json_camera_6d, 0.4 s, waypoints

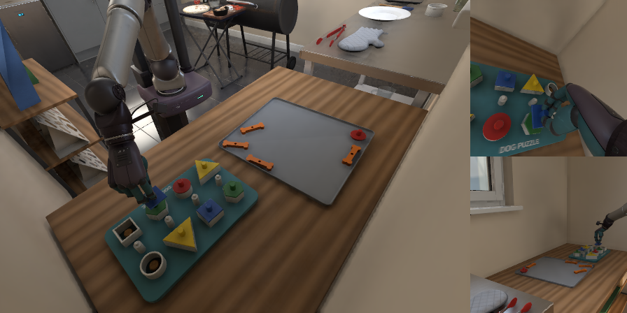R -210 88 557, 7 68 73, 29 68 -67, 7, tips 15 35 124, 24 59 126, 6 54 124, -10 43 56, -22 42 51. Base. Camera 564, -7 -69 -72
{"arm": {"position": [-0.210, 0.088, 0.557], "rotation": [0.954, -0.261, 0.147, 0.290, 0.682, -0.672], "gripper": 0.007, "thumb": [0.015, 0.035, 0.124], "index": [0.024, 0.059, 0.126], "middle": [0.006, 0.054, 0.124], "ring": [-0.010, 0.043, 0.056], "little": [-0.022, 0.042, 0.051]}, "base": [0.000, 0.000, 0.000]}

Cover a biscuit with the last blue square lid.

{"arm": {"position": [-0.276, 0.141, 0.529], "rotation": [0.964, -0.234, 0.128, 0.257, 0.684, -0.683], "gripper": 0.000, "thumb": [0.018, 0.045, 0.121], "index": [0.022, 0.049, 0.123], "middle": [0.006, 0.053, 0.123], "ring": [-0.011, 0.044, 0.056], "little": [-0.021, 0.042, 0.051]}, "base": [0.000, 0.000, 0.000]}
